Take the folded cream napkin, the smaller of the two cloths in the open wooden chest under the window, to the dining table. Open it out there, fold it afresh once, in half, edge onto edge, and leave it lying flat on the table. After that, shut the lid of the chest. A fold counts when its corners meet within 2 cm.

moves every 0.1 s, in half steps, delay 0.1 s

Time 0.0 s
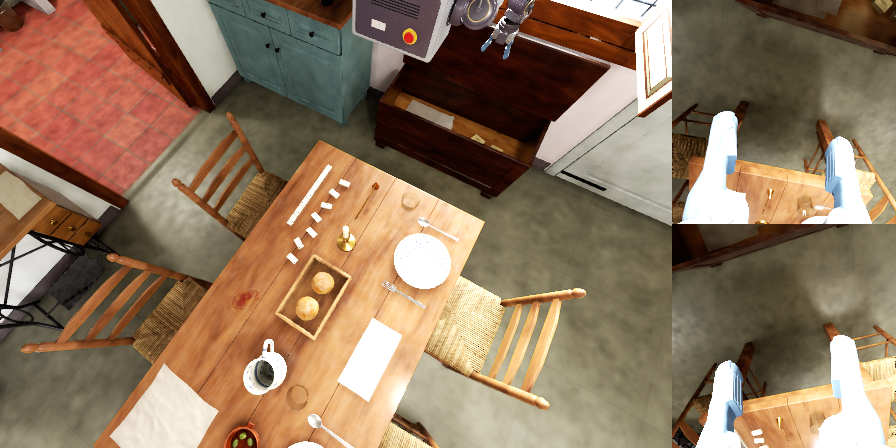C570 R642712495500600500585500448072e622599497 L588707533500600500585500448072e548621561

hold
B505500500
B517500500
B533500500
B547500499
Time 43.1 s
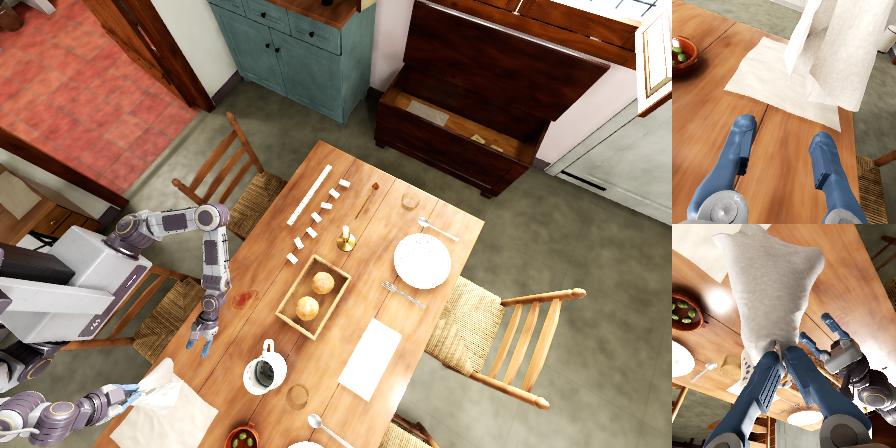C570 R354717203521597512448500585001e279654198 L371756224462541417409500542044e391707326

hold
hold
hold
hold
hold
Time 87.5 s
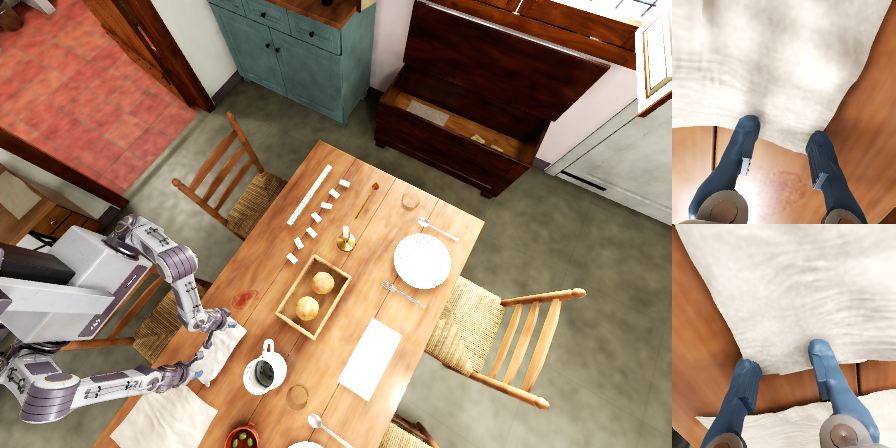C570 R352795206499600499585500447040e325684206 L379795249500600501415500553039e380692285

hold
hold
R500504500500500500490 L500502500500498500490
R500504500502500501490 L500502500500498500490
R500504500502500501490 L500502500500500500490
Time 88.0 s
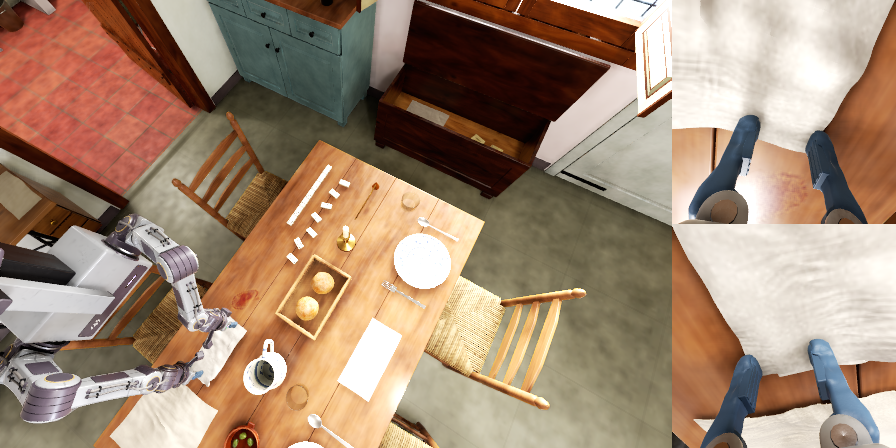C570 R352795206500600499585499447039e325685206 L380795249501600500415500553039e380692285

R496504502502500501490
R496504502502500501490
R496504502500500500490
R496504502501500503490
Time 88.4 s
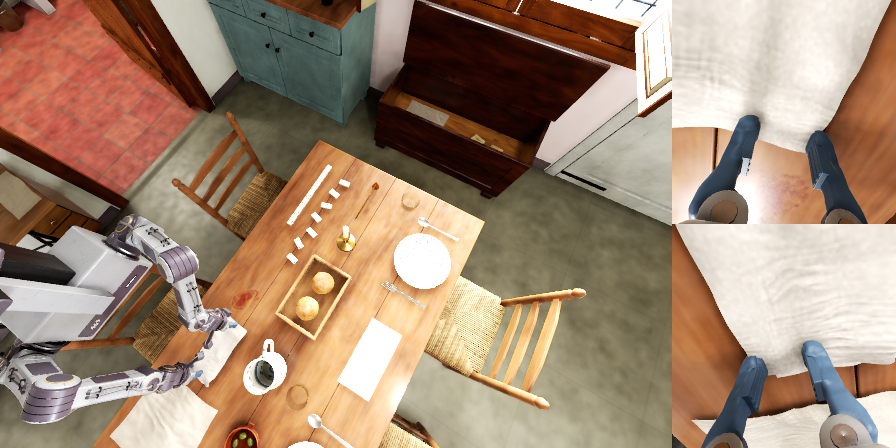C570 R353795205500600499585499447030e325685205 L380795249501600500415501553039e380692285

R496504502499500502490 L496502502500500500490
R498502503501500503490 L496502502500500500490
R499502502500500500492 L496502502502500501490
R499502502500500500495 L499502502502500501490
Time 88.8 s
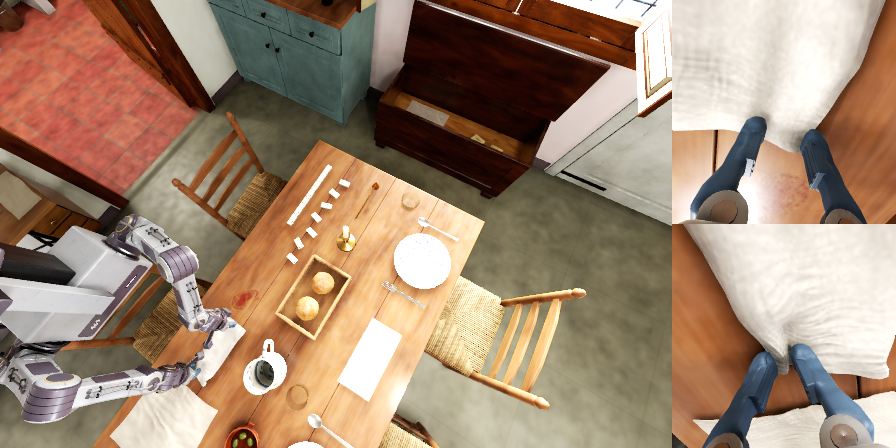C570 R352795206500600499585500447010e326685206 L380795249501600500415501553029e380692285

L500502500502500501490
R500502500 L500502500500500500490
L499502502500500500492
hold
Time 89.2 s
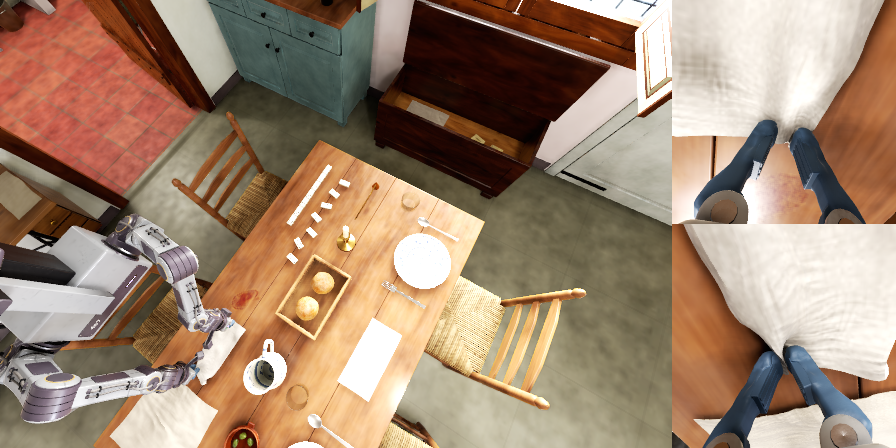C570 R352795206500600499585500447004e326685206 L379795249500600500415500553012e380693285

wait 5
L500500500500500500495
hold
hold
hold
